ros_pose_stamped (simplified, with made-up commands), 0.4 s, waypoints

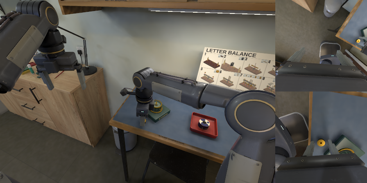R 461 -39 36, 0 0 -100, 98 -19 0, 46. L 453 249 236, 0 0 -100, 0 -100 0, 110. Base. Camera 60 -2 498, 80 -2 -60, -3 -100 0
right_pose: {position: {x: 0.4608, y: -0.0387, z: 0.0356}, orientation: {x: 0.771, y: 0.637, z: -0.002, w: 0.001}}
right_gripper: {position: 0.0463}
left_pose: {position: {x: 0.4529, y: 0.2485, z: 0.2355}, orientation: {x: 1.000, y: 0.000, z: -0.001, w: 0.000}}
left_gripper: {position: 0.1100}
base: {forward: 0.0000, left: 0.0000, turn_left: 0.000}

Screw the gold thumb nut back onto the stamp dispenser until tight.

right_pose: {position: {x: 0.4605, y: -0.0381, z: 0.0290}, orientation: {x: 0.771, y: 0.637, z: -0.003, w: 0.001}}
right_gripper: {position: 0.0193}
left_pose: {position: {x: 0.4527, y: 0.2486, z: 0.2356}, orientation: {x: 1.000, y: 0.000, z: 0.000, w: 0.000}}
base: {forward: 0.0001, left: 0.0000, turn_left: 0.000}
